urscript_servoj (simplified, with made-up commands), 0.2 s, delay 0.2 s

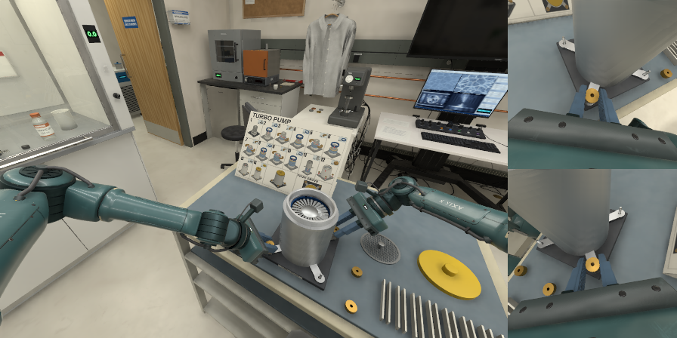R joints 75 36 -94 59 -46 71 -97, 535 -151 69, -17 69 -70, 97 25 1, 24. L joints 79 43 -110 116 -144 32 46, 447 39 65, 42 -57 -71, -82 -58 -2, 22. Torso joints 462. Base. Head 11 34. Camera 115 18 548, 81 16 -57, 20 -98 0
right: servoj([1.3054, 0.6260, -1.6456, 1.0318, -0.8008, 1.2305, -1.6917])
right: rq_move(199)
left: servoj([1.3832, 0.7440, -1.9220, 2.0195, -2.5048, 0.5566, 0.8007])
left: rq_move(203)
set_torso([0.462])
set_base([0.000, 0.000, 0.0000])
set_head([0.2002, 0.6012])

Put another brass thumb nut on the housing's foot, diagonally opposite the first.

right: servoj([1.3018, 0.6295, -1.6457, 1.0416, -0.8049, 1.2198, -1.6895])
right: rq_move(255)
left: servoj([1.3762, 0.7455, -1.9190, 2.0184, -2.5103, 0.5562, 0.7999])
left: rq_move(254)
set_base([0.000, 0.000, -0.0001])
